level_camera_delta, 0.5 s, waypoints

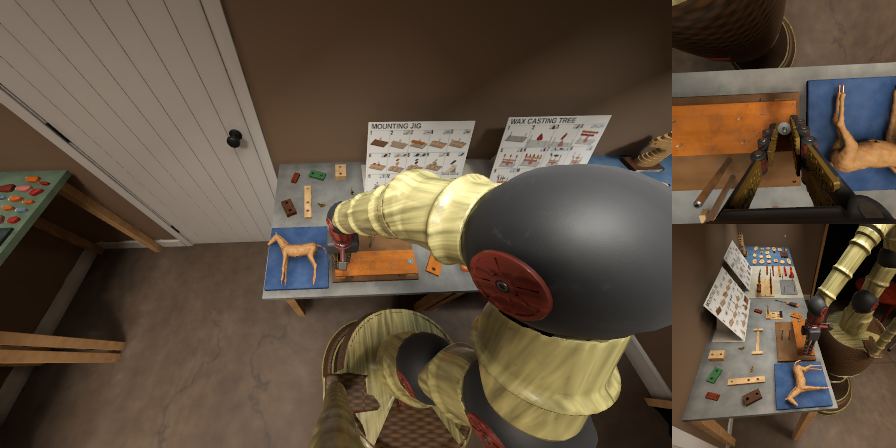R 19 733 295, 0 100 0, -100 0 -4, 19. Base. Head 0 58. Camera 801, 0 85 52, 100 0 0

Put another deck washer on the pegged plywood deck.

R500500500500500500511 B500500500
